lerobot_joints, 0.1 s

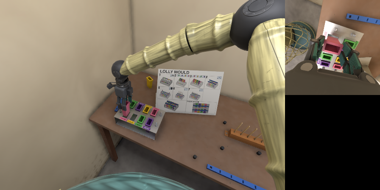R joints 115 -11 59 94 118 56 1, 576 316 189, 0 1 -100, 100 -5 0, 54. Torso joints 727. Base. Camera 126 30 779, 66 26 -71, 37 -93 0
{"j1.pos": 115.1, "j2.pos": -10.7, "j3.pos": 59.2, "j4.pos": 93.5, "j5.pos": 117.7, "j6.pos": 55.6, "j7.pos": 1.5, "grip.pos": 49, "t1.pos": 727.5, "forward.pos": 0.0, "left.pos": 0.0, "turn_left.pos": 0.0}

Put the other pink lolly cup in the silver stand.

{"j1.pos": 114.4, "j2.pos": -11.0, "j3.pos": 58.7, "j4.pos": 93.3, "j5.pos": 117.2, "j6.pos": 55.1, "j7.pos": 1.6, "grip.pos": 41, "t1.pos": 727.4, "forward.pos": 0.0, "left.pos": 0.0, "turn_left.pos": 0.0}
